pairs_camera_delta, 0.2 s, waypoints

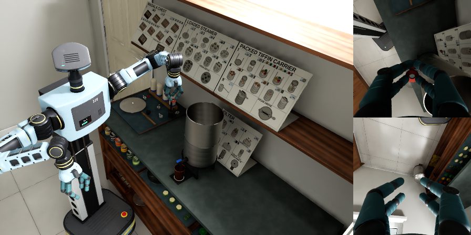R -398 300 1141, 19 86 47, 57 -49 66, 30, tips 18 -23 131, 19 23 131, -19 23 131, -19 -24 131. L -23 -114 1514, -6 75 65, 94 -17 29, 0, tips 18 8 130, 19 -5 130, -19 -14 130, -19 14 130. Base. Camera 1317, 5 -78 -62

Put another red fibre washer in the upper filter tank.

R: position x=-2 y=-2 z=+1 rotation rx=-0.2 ry=+0.0 rz=+0.0 grip=-1 thumb thumb_x=+0 thumb_y=-1 thumb_z=+0 index index_x=+0 index_y=+0 index_z=+0 middle middle_x=+0 middle_y=+1 middle_z=+0 ring ring_x=+0 ring_y=+0 ring_z=+0 | L: position x=-2 y=-2 z=+1 rotation rx=-0.2 ry=+0.0 rz=+0.0 thumb thumb_x=+0 thumb_y=-2 thumb_z=-1 index index_x=+0 index_y=+3 index_z=-2 middle middle_x=+0 middle_y=+3 middle_z=-1 ring ring_x=+0 ring_y=-3 ring_z=-1 | base forward=+16 left=-4 turn_left=-1.2
